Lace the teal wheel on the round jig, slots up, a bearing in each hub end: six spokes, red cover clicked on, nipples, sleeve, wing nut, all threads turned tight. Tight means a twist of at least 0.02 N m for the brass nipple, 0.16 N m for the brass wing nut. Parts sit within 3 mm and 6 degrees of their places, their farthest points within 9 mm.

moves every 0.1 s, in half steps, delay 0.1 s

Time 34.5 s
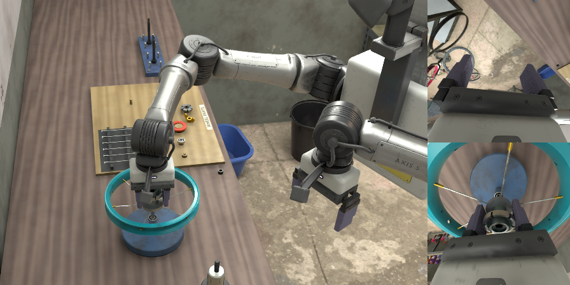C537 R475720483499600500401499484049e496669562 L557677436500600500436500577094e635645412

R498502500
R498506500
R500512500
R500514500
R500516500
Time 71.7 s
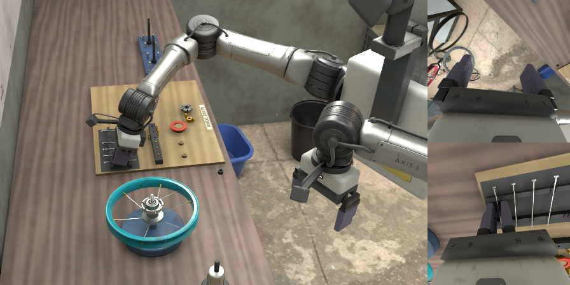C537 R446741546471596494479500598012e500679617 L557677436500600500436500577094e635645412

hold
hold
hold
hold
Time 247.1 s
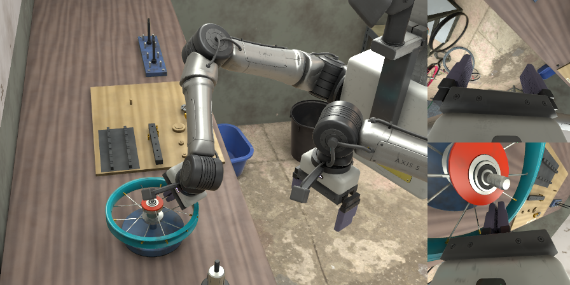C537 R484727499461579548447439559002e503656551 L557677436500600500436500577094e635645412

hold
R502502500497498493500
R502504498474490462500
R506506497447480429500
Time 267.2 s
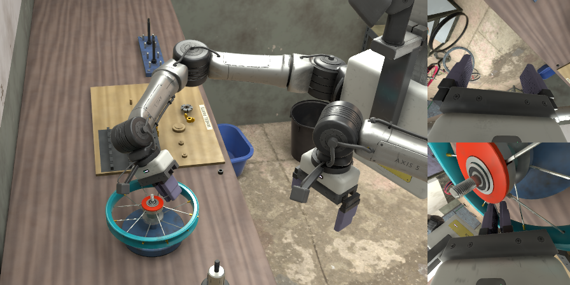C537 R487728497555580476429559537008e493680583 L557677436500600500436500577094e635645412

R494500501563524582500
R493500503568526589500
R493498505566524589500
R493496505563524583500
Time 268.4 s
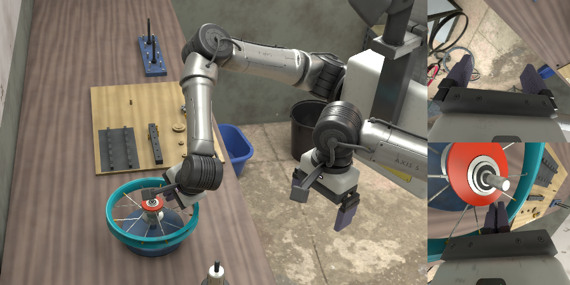C537 R485728498468585541440448561002e501657555 L558677435500600500436500577094e635645412

R506506497431474409500
R507502497427472406500
R509500494426472404500
R507498495429474410510
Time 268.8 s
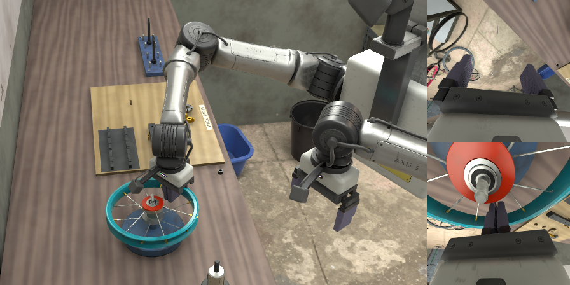C537 R486728498518598499419516557002e494672579 L557677436500600500436500577094e635645412

R504498497451482436507
R502498500475492468500
R502500500503502504500e502486502
R498504500525510532500
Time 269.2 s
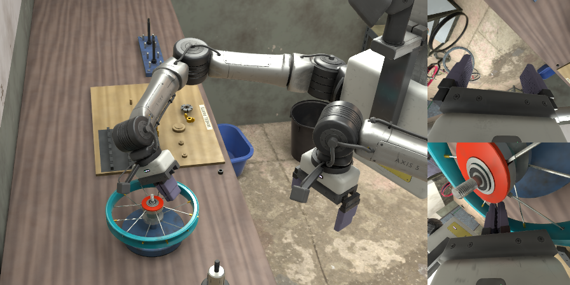C537 R487728497552583478427556539008e493680583 L557677435500600500436500577094e635645412

R496502503549518562500
R493502503563524582500
R492500502571526592500
R493498503571526592500
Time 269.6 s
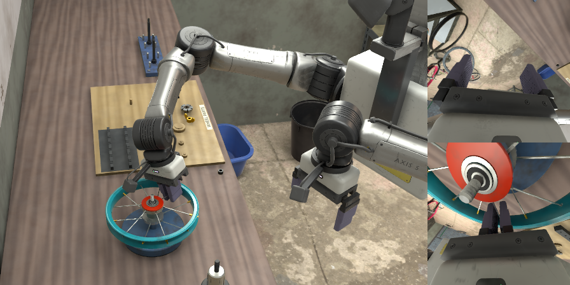C537 R486728498510599505420505560008e496664571 L557677436500600500436500577094e635645412

R495496505563524583500
R495494505550518570492
R498496502530510541500e527478432
R500498500511504516500
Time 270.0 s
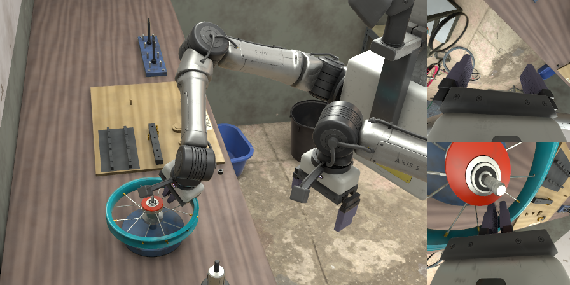C537 R485728499462580547446440559004e503656551 L558677436500600500436500577094e635645412

hold
hold
hold
R500500500497498493500
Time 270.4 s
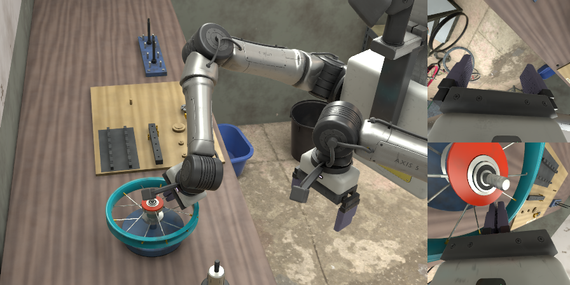C537 R484728499461579548447439559002e503656550 L557677436500600500436500577094e635645412

R502504498474490462500
R504506497447480429500
R506504497432474411500
R507502497427472406500
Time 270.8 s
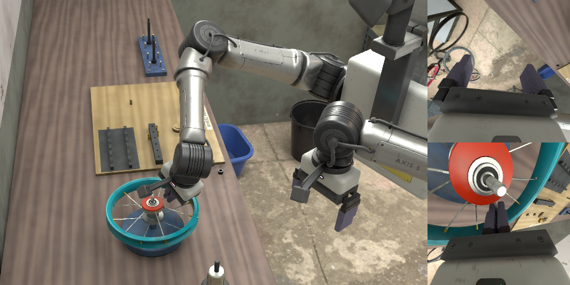C537 R485728498487596524427474563002e497662568 L557677436500600500436500577094e635645412

R509500492426472404500
R507498495429474408510
R504498497449484435507
R502498500476492470500
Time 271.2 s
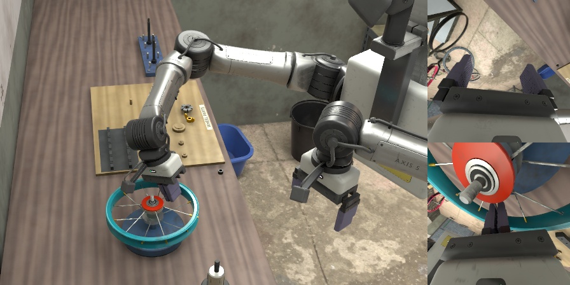C537 R486728497551583478427555540002e493681583 L557677436500600500436500577094e635645412

R500500500505502507500e502484498
R498502500528512537500
R496502501549518564500
R494502503565524583500
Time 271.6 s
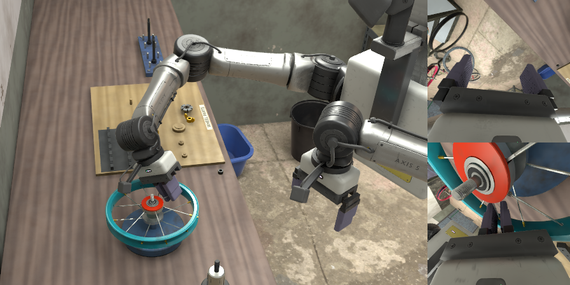C537 R486728498531594491420532552009e494673580 L557677436500600500436500577094e635645412

R493500503571526592500
R493498503569526593500e539418378
R495496505558522578500
R496494503544516559492
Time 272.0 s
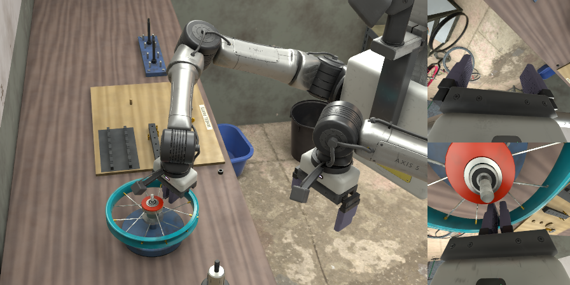C537 R485728498474590535435457562009e500657558 L557677435500600500436500577094e635645412

R496498503527510535500
R498498502514506518500
R500500502505502507500
R500500500
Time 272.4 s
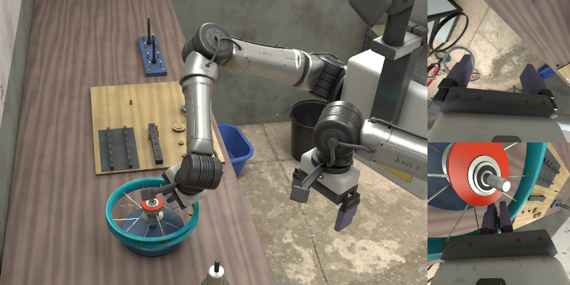C537 R484728499461579548447438559003e503656550 L557677436500600500436500577094e635645412

hold
hold
hold
hold
R502504498472490463505
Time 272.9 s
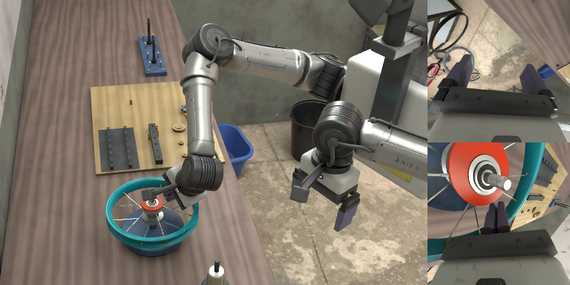C537 R485728499462580547446440559002e503656550 L557677436500600500436500577094e635645412

R506506497445478425500
R506504497429472406500
R507502495429472406500
R509500494426474404500
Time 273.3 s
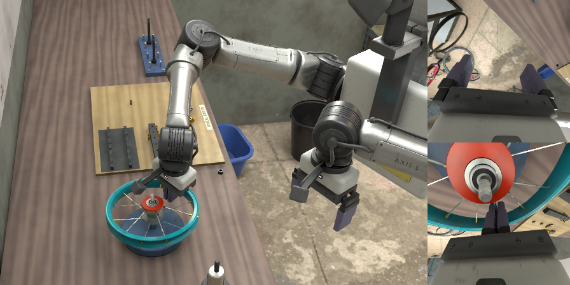C537 R486728498510599506420505559002e495667574 L557677436500600500436500577094e635645412

R509498494429476410500
R504496497449482437500e490570533
R502498500471490465500
hold
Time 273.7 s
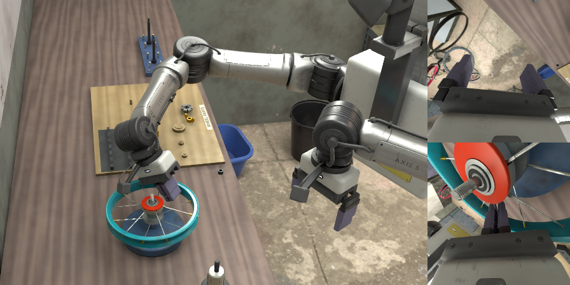C537 R487727497554581477428559537003e493681583 L557677436500600500436500577094e635644412

R500502500497500494505
hold
hold
hold
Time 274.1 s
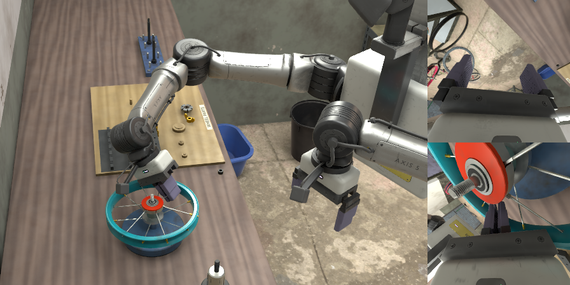C537 R487728497556579475430561536003e493682583 L557677436500600500436500577094e635644412

hold
hold
hold
R500502500519506525490
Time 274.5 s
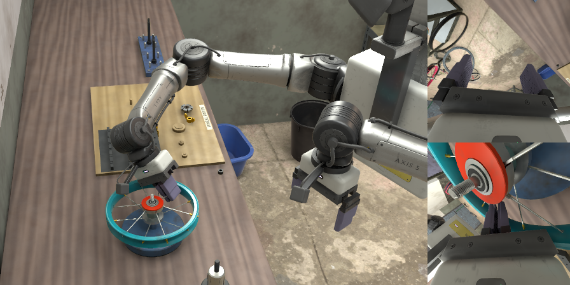C537 R487728497556579476430561536003e493682583 L557677436500600500436500577094e635644412

R498502502539514552500
R496502503552520569500e513414461
R494502503555520573500
R494500503547518562500
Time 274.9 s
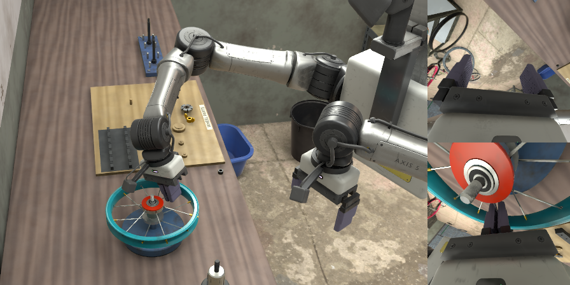C537 R486728498509599505420505559002e495667576 L557677436500600500436500577094e635645412

R496498503533514545510
R496498503519508523508
hold
hold
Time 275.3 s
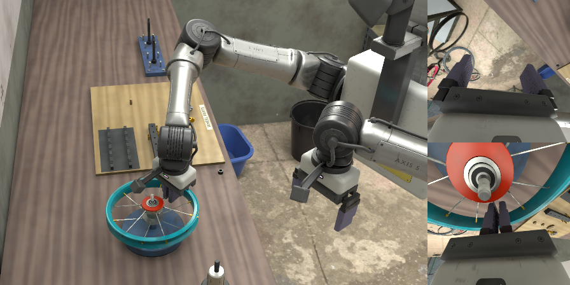C537 R485728498495599517424486563011e497662569 L557677436500600500436500577094e635645412

hold
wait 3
R500496500
R500490498500498500500
R500476498500496500500
